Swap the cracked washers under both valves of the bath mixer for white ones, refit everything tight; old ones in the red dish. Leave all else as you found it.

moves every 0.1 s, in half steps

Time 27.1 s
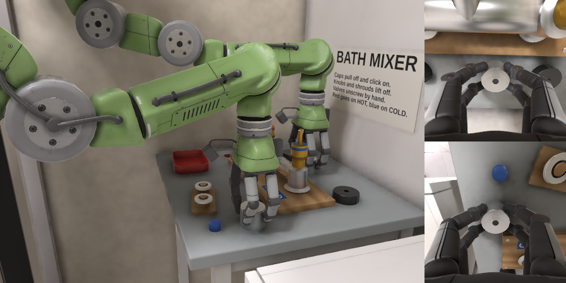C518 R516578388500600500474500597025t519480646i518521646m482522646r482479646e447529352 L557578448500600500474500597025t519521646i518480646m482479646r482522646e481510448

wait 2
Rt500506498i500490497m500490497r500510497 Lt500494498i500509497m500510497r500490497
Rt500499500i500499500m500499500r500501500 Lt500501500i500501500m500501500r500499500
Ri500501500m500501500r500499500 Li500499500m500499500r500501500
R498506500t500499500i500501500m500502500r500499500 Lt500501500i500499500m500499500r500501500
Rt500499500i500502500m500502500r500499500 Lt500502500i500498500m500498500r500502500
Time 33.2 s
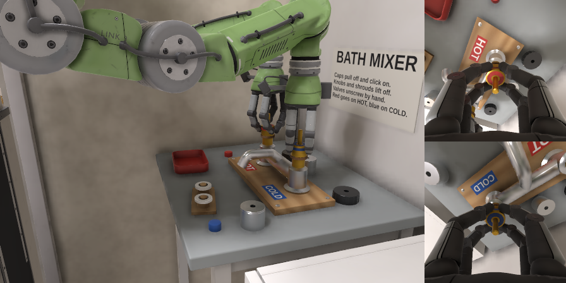C518 R544557417500600500520500598005t521492644i518513646m482510644r482491645e480513374 L533557456500600500568501573008t519512645i518488646m482491645r482510645e456508450

R496500501500386500500 L498500498502396500500
R496500501500386500500 L498500500500394500500
R496500501500386500500e507468503 L498500498500396500500e508470501
R496500499500388500500e507476505 L498500498500396500500e510480501
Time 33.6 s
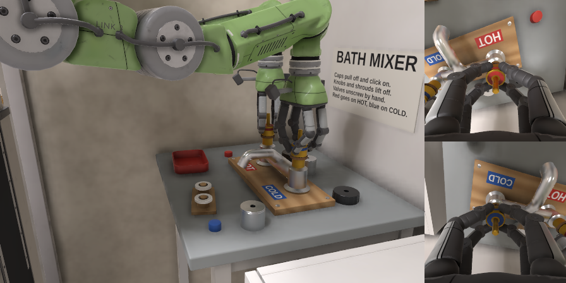C518 R544557417500600500441500581006t520491644i518513646m482510644r482491645e479509374 L533557456500600500499500600008t519512645i518488646m482491645r482510646e456506450

R496500499500388500500 L498500498500396500500e510482501
R496500499500386500500 L498500498500396500500
R498500498498386500500 L498500498500396500500e510476501
R498500498498388500500t497508497i501482492m501489495r501516493 L497500496500396500500
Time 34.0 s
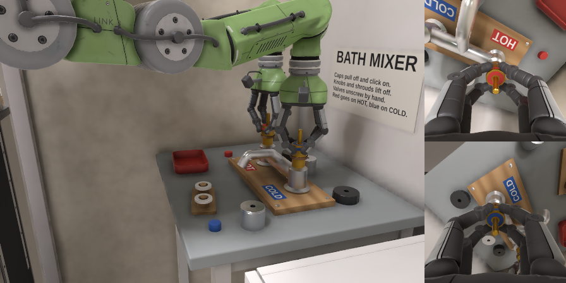C518 R544556418500600500401500512006t520491644i518513646m482510644r482491645e479506374 L534556456500600500430500572008t519512645i518488646m482491645r482510646e456507450

R498500498500388500500 L497500496500396500500e510480501
R497500496500388500500 L497500496498396500500
R498502498500386500500e507470503 L497500496498396500500e508480501
R500502498500386500500i501482492m501489495r501516493e507482503 L497500496500396500500
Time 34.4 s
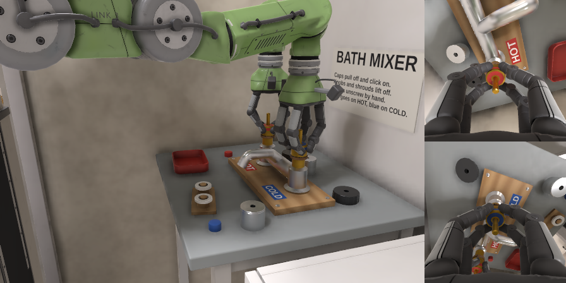C518 R543556418500600500423500436006t520491645i518513646m482510644r482491645e479503374 L533556456500600500400500504008t519512645i518488646m482491645r482510646e456506450

R500502498500388500500i501482492m501489495r501516493 L497500496500396500500e508482501
R500502498500388500500i501482492m501489495r501516493e507478503 L499500494500396500500
R500502498500386500500i501482492m501488495r501516493e507478503 L499500496500396500500e508478501
R500502498500388500500i502482492m502488495r502516493 L499500496498396498500e508482501
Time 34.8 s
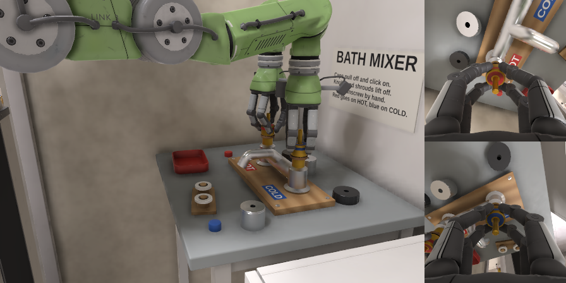C518 R543556417500600500495500400006t520491645i518513646m482510645r482491646e479503374 L533556456500600501425500434008t519512645i518488646m482491645r482510646e456506450

R500502498500398500500i502482492m502488495r502515493e507476503 L499500496500396498500e506482501
R500502498500414500500i502482491m502488495r502516492 L499500496500396500500
R500502498500442500500i502482491m502488494r502516492e505484503 L499500496500404500500
R500502500500474500500i502482491m502488494r502516492 L501500496500420498500
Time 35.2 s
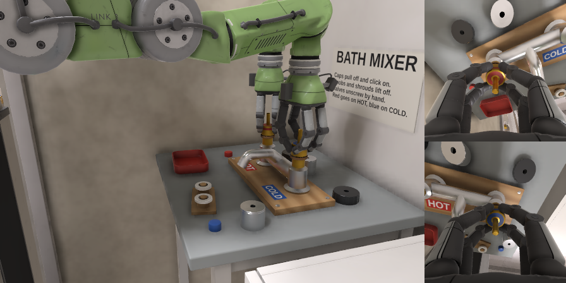C518 R543556417499600500553500415006t520491645i518513646m482510645r482491646e479503374 L533556456499600500488500401008t519512645i518488646m482491645r482510646e456505450

Ri502482492m502488495r502516493 L501500496500446498500
Ri502482492m502488495r502516493
Ri502482492m502488495r502515493 L501500496500494500500
Ri502482491m502488494r502515492
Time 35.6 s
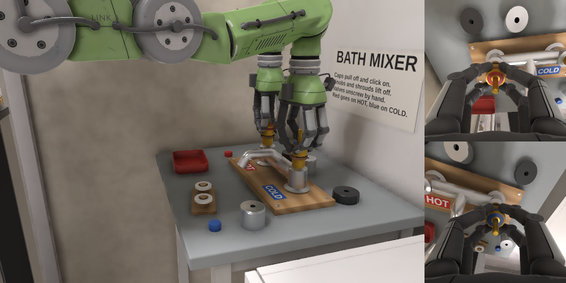C518 R543556417499600500556500417006t520491645i518513646m482510645r482491646e479503374 L533556456500600500513501401008t519512645i518488646m482491645r482509646e456504450

R500502500500498498500i502481491m502488494r502515492
Rt497508496i502482491m502488494r502515492
Ri502482492m502488495r502515493
Rt499504498i501490496m501494498r501508497 Lt499492496i500515493m500514493r500485493
Rt501500500i500499500m500499500r500501500 Lt499498499i500506497m500504498r500495497
R500502500500502500500t500499500i500501500m500501500r500499500 Lt499505501i500496500m500493501r500506500
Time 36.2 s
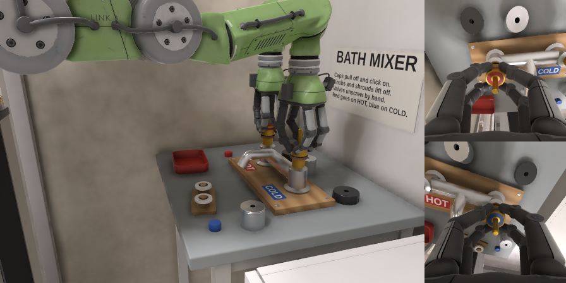C518 R543556417500600500556500417007t521491645i518514646m482511645r482491646e479503374 L533556456499600501513501401009t519512645i518488646m482490645r482510645e456504450

Rt499498500i500501500m500502500r500498500 Lt499508501i500492501m500490501r500510501
R500502500500502500500t499497500i500502499r500498499 L502502498498504498500t499508501i500492501m500489501r500511501
R500502500500504500500t499497500i500502499m500503499r500497499 L500502500500508500500i500494501m500491501r500509501
R500502500500520500500t499492501i500506500m500508501r500491500 L498504500500520500500t500501500i500497500r500503500
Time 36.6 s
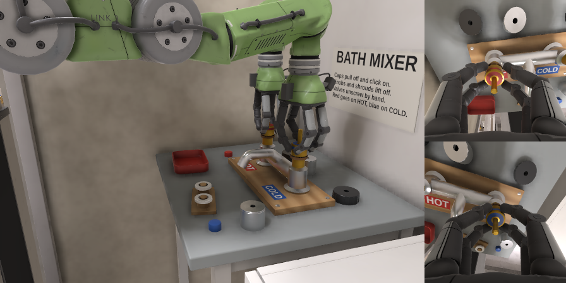C518 R543556417500600500555500416013t520488645i518516646m482513645r482488645e479503374 L533556456500600500511500401025t518521646i518480647m482479646r482520646e456504450

R500502500500542500500t498491501i500506500m500510501r500490500 L500504500500542500500i500501500m500500501
R500504500500566500500t498492501i500506500m500510501r500490501 L500504500500566500500i500501500m500502500r500499500
R500504500500586500500t499498501i500501501m500503501r500497501 L500502500500586500500
R500504500500598500500i500499501m500499501r500501501 L500504498500598500500
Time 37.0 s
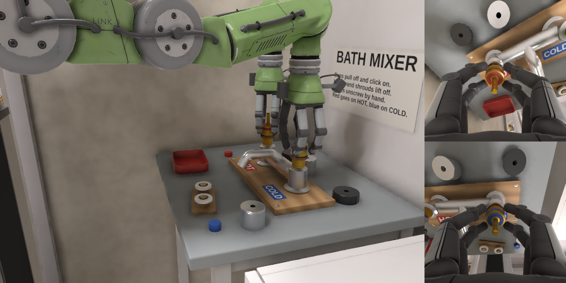C518 R543556417500600500513500401028t518479646i518522646m482523646r482478646e480506374 L533556456500600500467500406025t518521646i518480647m482479647r482521646e456506450

R500504500500604500500 L500504498500604500500
R500504500498604500500i500498500 L500502500500604500500
R500502498498604500500 L498502500500604500500
R500502500500604498500 L500504500500604500500
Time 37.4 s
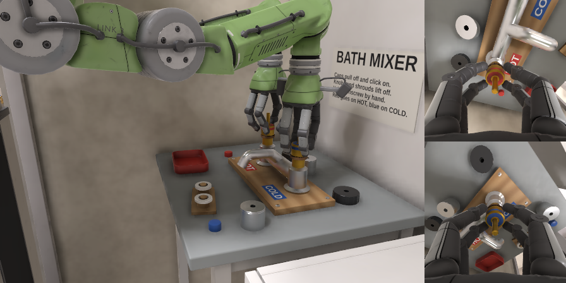C518 R543556417500600500441500419024t518480647i518520647m482520647r482480647e480510374 L533556456500600500411500454025t518521646i518480647m482479647r482521646e456509450

R500504500500604498500 L500504498500604500500
R498504500500602500500 L500504498500604500500
R500504500500604500500 L500504500500604502500
R500504500500604500500 L500504500500604502500
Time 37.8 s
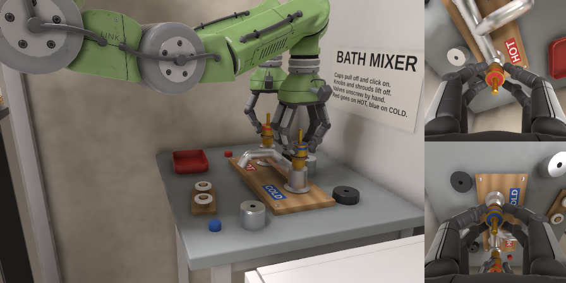C518 R543556417500600500402500483024t518480647i518520647m482520647r482480647e480514374 L533556456500600500404500529025t518521646i518480647m482479647r482521646e457512450

R500504502500604500500 L500502500500602500500
R500504500500604500500 L500504500500604500500
R500506500500604500500 L500504500500604500500
R500504500500604500500e513482508 L500504498500604500500
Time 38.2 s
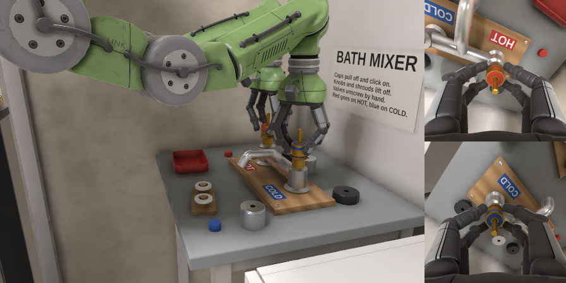C518 R543556417501600500417500555024t518480647i518520647m482520647r482480647e481518375 L533556456500600500450500587025t518521646i518480647m482479647r482521646e457516450

R500504500500604502500 L500504498500604500500
R500506500500604500500 L502504498500604502500
R502506502500604500500e511480508 L502504500500604502500e516476502
R500506502500602500500 L500506500500604500500
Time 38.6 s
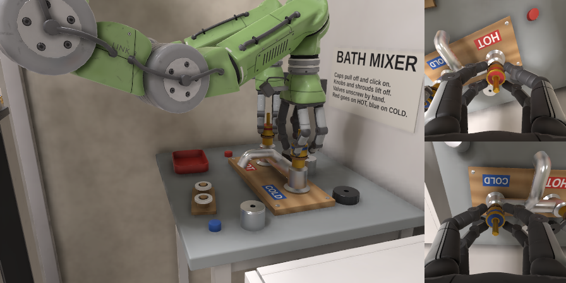C518 R543556417500600500478500598024t518480647i518520647m482520647r482480647e481520375 L533556456500600500524500597025t518521646i518480647m482479647r482521646e459518450

R500504500500604500500e511472506 L500506500500604500500e508478501
R500506500500604500500e509472507 L500506498500604500500e510474501
R502506502500604500500 L502504498500604500500
R502506500500604500500e511474506 L500506500500602500500e510474501
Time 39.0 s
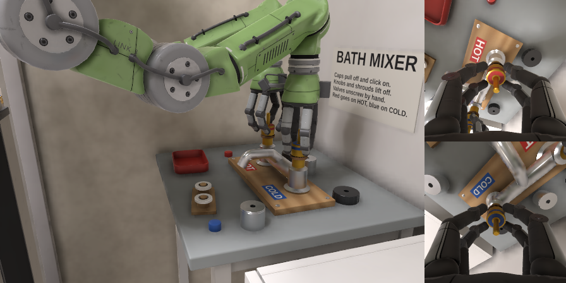C518 R543556417500600500551500586024t518480647i518520647m482520647r482480647e482521375 L533556456500600500584500554025t518521646i518480647m482479647r482521646e459519450

R502506502500604500500e511470504 L502504500500604500500
R500506500500594500500 L500506500500594500500e510474501
R498508500500578500500e509476507 L500506500500580500500
R500504502500554500500e509468505 L500504500500554500500
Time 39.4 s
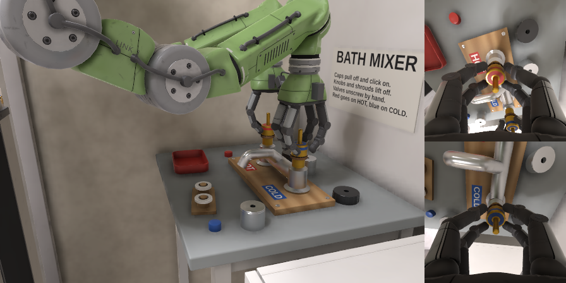C518 R543556417500600500594500535024t518480647i518520647m482520647r482480647e482521375 L533556456500600500599500489025t518521646i518480647m482479647r482521646e459519450

hold
R502506500500506498500
L502504498500500500500
hold
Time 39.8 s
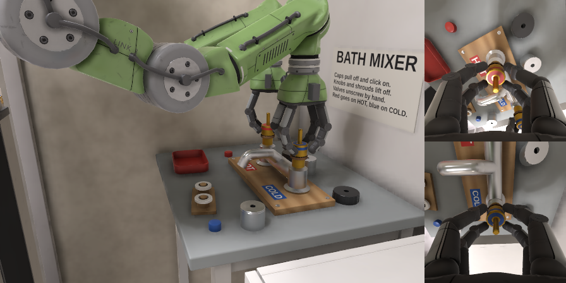C518 R543556417500600500597500524024t518480647i518520647m482520647r482480647e481520375 L533556456500600500598500478025t518521646i518480647m482479647r482521646e459520450

Rt500505500i500495500m500495500r500505500 Lt500496500i500505500m500505500r500496500
hold
Rt500505500i500494500m500494500r500505500 Lt500496500i500505500m500505500r500495500
Rt500505500i500494500m500494500r500505500 Lt500496500i500505500m500505500r500495500
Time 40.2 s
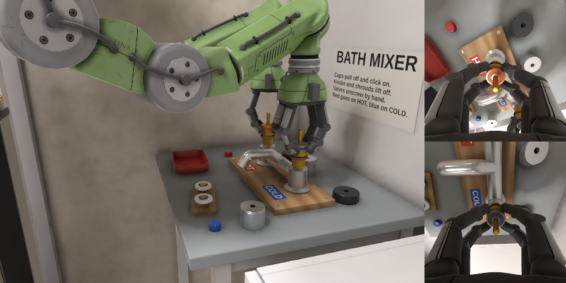C518 R543556417500600500597500524016t518485647i518516647m482516647r482485647e481520375 L533556456500600501598500478018t518517646i518484647m482484647r482517646e459520450

Rt500505500i500499500m500494500r500505500 Lt500501500i500501500m500505500
Rt500500499m500500499r500505500 Lm500505500r500495500
Rt500504498i500492497m500493497r500505498 Lm500506500r500501500
Rt500509496i500484494m500485494r500512495 Lt500494498i500509497m500507497r500494497
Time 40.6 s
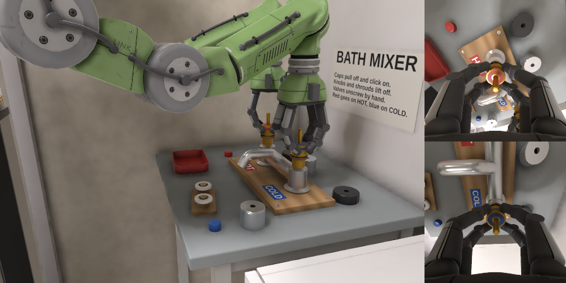C518 R543556417500600500597500524012t518487646i518515647m482515647r482488647e481520375 L533556456500600500598500478018t518518646i518484647m482489647r482514647e459520450

Rt500511496i500482493m500483493r500513494 Lt500490497i500514495m500511495r500489495
L502506500t500489496i500516493m500513493r500486494
R500504500500486500500i500484493r500513494 L502506500500486500500t500490497i500517493m500515493r500486495
R500504502500462500500 L502504500500462500500t500489496i500519492m500516492r500485494
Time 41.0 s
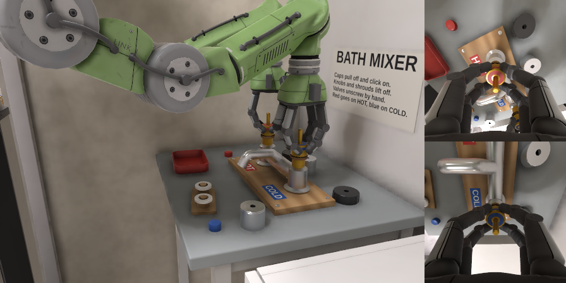C518 R543556417500600500595500531009t519488646i518513647m482513646r482489646e481520375 L533556456500600500599500485011t519514646i518487646m482490646r482511645e459520450

R500504502500434500500t500510495i500483492m500484493r500514493 L502504500500434500500t500488495i500520491m500518491r500484493
R500502500500412500500t500511495i500482492m500483493r500515493 L500504500500412498500r500485493
R498502500500400500500t499512495i500480491m500482492r500517492 L500504500500400498500
R498502502500394500500i500479490m500481491r500518491 L500504500500394500500
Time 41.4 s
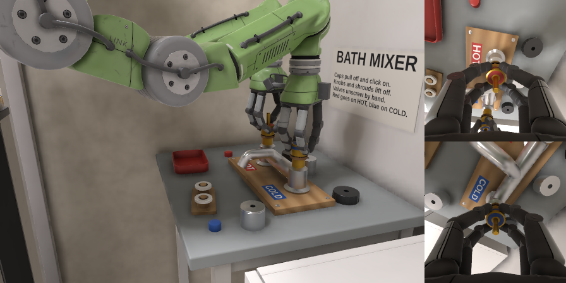C518 R543556417500600500558500582009t519488646i518513647m482512646r482489646e481518375 L533556456500600500588500547010t519513645i518487646m482491646r482510645e458517450

R498502502500394500500t499512495 L500504500500394500500
R498502500500394500500 L500504500500394500500
R498502500500394500500 L498504500500394500500
R498502500498394500500 L498504500500396500500
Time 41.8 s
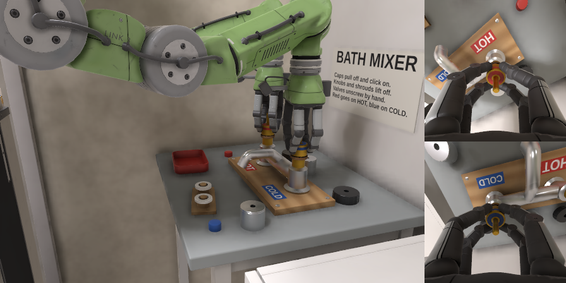C518 R544556417500600500484500599009t519488646i518513647m482511646r482489646e480514375 L533556456500600500530500595010t519513645i518487646m482491646r482510645e457512450

R496502501500396498500 L498504500500396500500
R496502501500394498500 L498504500500394500500
R498502500500394500500 L498504500500394500500
R498502498500394500500m501483492e509466505 L496504499500394500500e504466501
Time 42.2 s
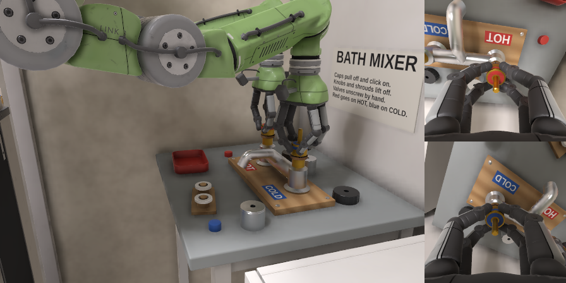C518 R544556417500600500420500560008t519488646i518513646m482510646r482490646e480511374 L534556456500600500455500590010t519513645i518487646m482491646r482510645e457507450

R498500498500394500500 L496504499500396500500
R498500498500396500500 L496504499500396500500e506478501
R498500498500396500500e507466503 L496504499500396500500e506482501
R500500498500394498500i501480491m501484493r501517492e507476505 L497504496500394500500t499489495i501519491m501517492r501485493e506482501
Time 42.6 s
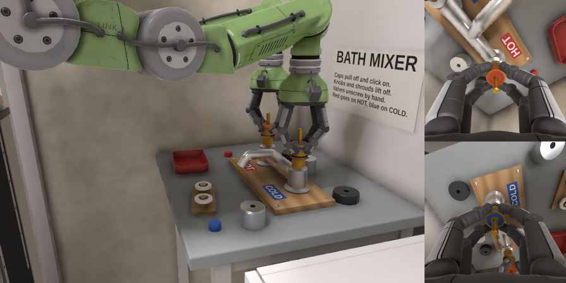C518 R543556417499600500401499488008t519488646i518512646m482510646r482490646e480509374 L534556456500600500406500534010t519513645i518487646m482491646r482510645e456507450

R500500498500394498500 L497504496500394500500
R500500498500394500500 L497504496500396500500e506478501
R500502498500396500500e509466505 L497504496500396500500e506482501
R500502498500396500500e507476503 L497504496500396500500e506480501
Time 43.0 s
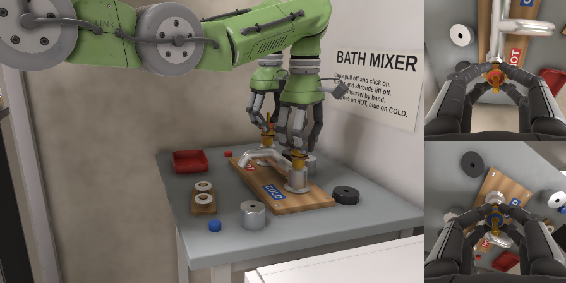C518 R543556417500600500437500422008t519488646i518512646m482510646r482490646e480507374 L533556456500600500409500459010t519513645i518487646m482491646r482510645e456506450

R500500498500394500500 L497504494500396500500e506482501
R500500500500394500500 L499504494500394500500
R500500500502394500500 L499504496500394500500i501520491m501516492r501485494e506478501
R500500500502396500500 L499504494500396498500i501520491m501517492r501485494
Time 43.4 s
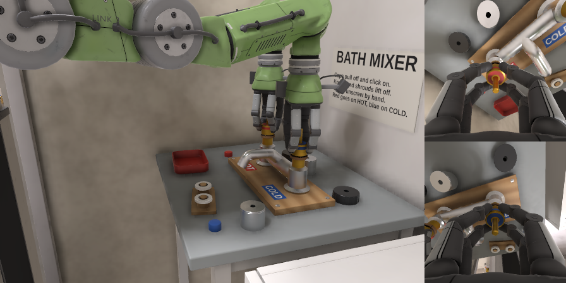C518 R543556417500600500509500400008t519489646i518513646m482510646r482490645e479505374 L533556456500600500463500407010t519513645i518487646m482491646r482510645e456506450

R500502500500404500500i501480491m501484493r501516492 L499504496500404498500i501520491m501517492r501485494e506486501
R500502500500420500500t498513494i501480491m501484493r501516492 L501504496500420500500i501520491m501517491r501485493
R500500500500446500500i501480491m501485493r501516493 L501504496498446500500i501520490m501517491r501486493
R500500500500474500500i501480491m501484493r501516493 Li501520491m501517492r501486494
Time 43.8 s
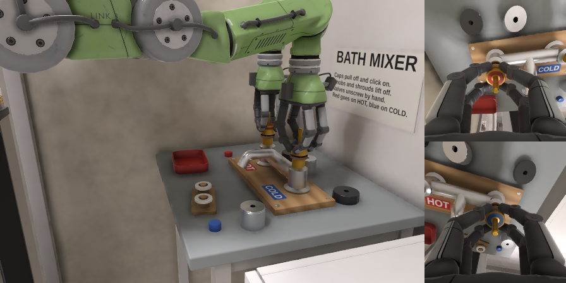C518 R543556417500600500555500417008t519489646i518513646m482510646r482490645e479503374 L533556456500600500512500401010t519513645i518487646m482491646r482510645e456506450

Ri501480491m501484493r501516493 L501504496500494500500i501520491m501516492r501485494
Ri501480490m501484492r501516492 Li501520491m501516492r501485493
Ri501480490m501484492r501516492 Li501520491m501517492r501485494
Rt499506497i501489496m501492497r501508497 Lt499495498i501510496m501509496r501492497
Rt500501500i500500501m500500501r500500501 Lt500501500i500501500m500501500r500499500
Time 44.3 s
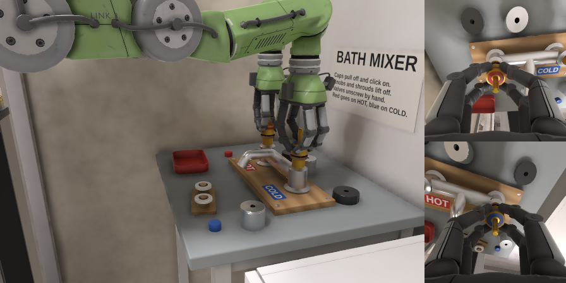C518 R543556417500600500556500417009t519488646i518513647m482511646r482489646e479503374 L533556456499600501513501401011t519513645i518487646m482490646r482510645e456506450

Rt500499500i500501500m500501500r500499500 Li500499500m500499500r500501500
Rt500499500i500501500m500501500r500499500 Lt500501500i500499500m500499500r500502500
R500504500500504500500t500498499i500501499m500501499r500498499 L502504498500504498500t500502500i500499500m500499500r500502500
R500504500500506500500t500498499i500502499m500502499r500498499 L502504498500506498500t500503500i500498499m500498499r500503500
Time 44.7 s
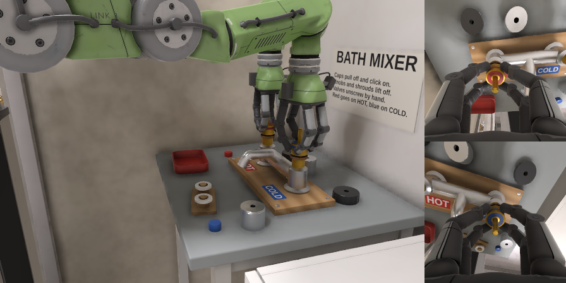C518 R543556417500600500555500416014t519485646i518516647m482513646r482487646e479502374 L533556456500600501512501401016t519516646i518484647m482488646r482512645e456506450

R500504500500520500500t499494500i500505500m500507500r500493500 L502504498498520500500t500504500i500497499m500496499r500505500
R500502500500540500500t499493500i500506499m500508500r500492500 L502504498498542500500r500505500
R500502500500566500500t499496501i500504500r500494501 L502504498500566500500t500501500m500497500r500504500
R500504500500588500500i500501500m500502500r500498500e507484503 L500504500500588500500t500498500r500501500e510498501
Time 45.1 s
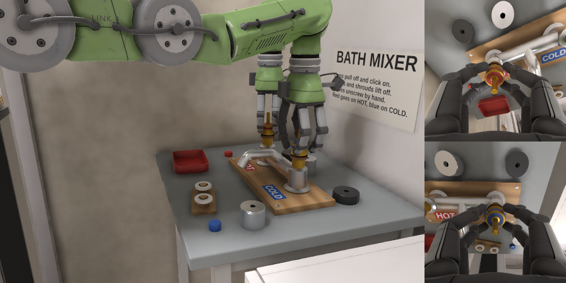C518 R543556417500600500521500402026t518479647i518521646m482521646r482480646e479504374 L533556456500600500476500403021t519519646i518481646m482484646r482517645e456507450

R500504500500600500500t500501500 L500502500500600500500
R500502498500602500500 L500502500500604500500i500501500r500499500
R500502500500604500500 L500502498500604500500m500501500
R498504500498604500500 L500504498500604500500
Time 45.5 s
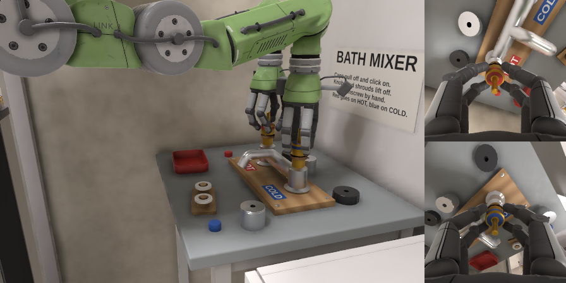C518 R543556417500600501449500414024t518480646i518520647m482521646r482480646e480507374 L533556456500600500416500446019t519517646i518482646m482484646r482516645e457511450

R500504500498604500500 L500504498500604500500
R500504500500602500500 L500504498500604500500m500501500
R500504500500604500500 L500504498500604500500m500502500
R500502500500604500500 L500504498500604500500
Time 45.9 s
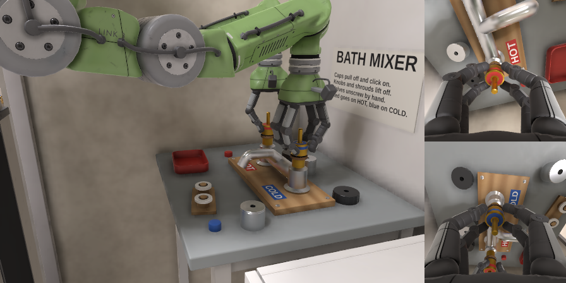C518 R543556417500600500404500473024t518480646i518520647m482520646r482480646e480511374 L533555456500600500402500519019t519517646i518482646m482484646r482516645e457515450

R500502500500604500500 L502504498500604500500
R500504500500604500500 L502504498500604502500m500502500
R500506500498604500500 L500506498500604502500
R500504500498604500500 L500506498500604500500r500499500
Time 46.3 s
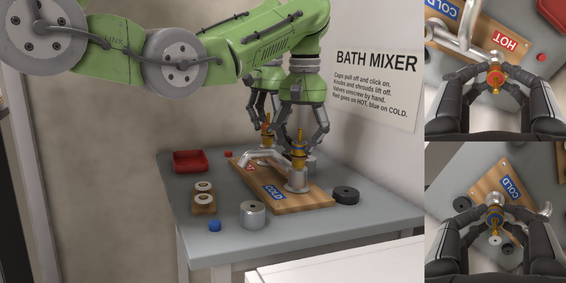C518 R543556417500600500412500547024t518480646i518520647m482520646r482480646e481515375 L533555456500600500442500582019t519517646i518482646m482486646r482517646e458518450

R500504500500604500500 L500506500500604500500e508474501
R500504500500604500500 L500504500500604500500
R500504500500604500500 L498504498500604502500
R500506500500604500500 L500506498500604500500e510470501
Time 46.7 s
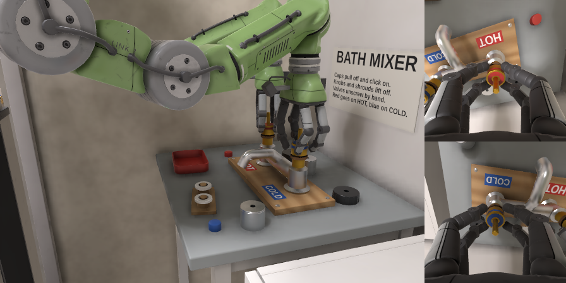C518 R543555417500600500468500595024t518480646i518520647m482520646r482480646e481519375 L533555456500600500515500599019t519517646i518482646m482486646r482517646e458519450

R500506500500604500500e507474507 L502506500500604500500
R500506500500604500500 L500504500500604500500
R500506500500604500500e509474507 L500504500500604500500m500499500e510476501
R502506502500604500500e509474507 L500506500500604500500e508468501
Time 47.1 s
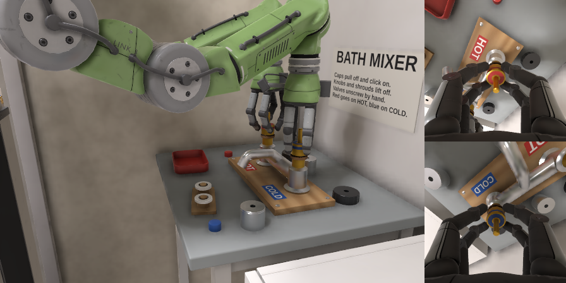C518 R543555417500600500543500590024t518480646i518520647m482520646r482480646e481520375 L533555456500600500579500562019t519517646i518482646m482486646r482516646e459519450

R502504502500604500500e511470506 L500506500500604500500
R500506500500604500500 L500506498500604500500e510474501
R500506500500594500500e511474504 L502504500500594500500
R502504502500578500500 L500504500500578500500e510470501
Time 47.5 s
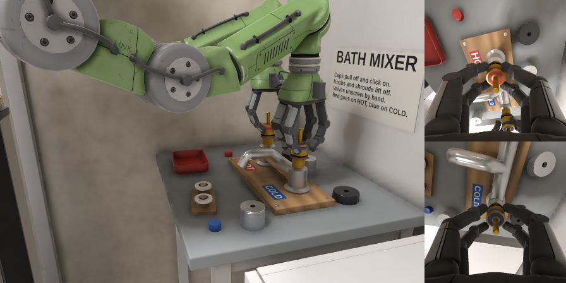C518 R543555417500600500591500540024t518480646i518520647m482520646r482480646e482520375 L533555456500600500600500495019t519517646i518482646m482485646r482516646e459519450

R500506500498552500500 L502504500500554500500
R500506500500524498500 L500506498500526500500
R500506502
R502506502500500500500
